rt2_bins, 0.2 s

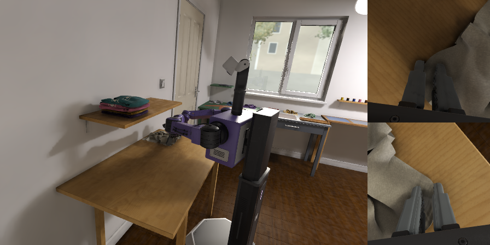R 638 -258 17, 33 -9 -94, -27 -96 0, 16. L 577 -42 17, 23 25 -94, 74 -67 0, 15. Base. Camera -356 1052 638, 56 -77 -29, -79 -61 7

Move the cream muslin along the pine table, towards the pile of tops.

0 129 130 128 128 129 128 216 129 126 128 128 127 128 219 128 128 128
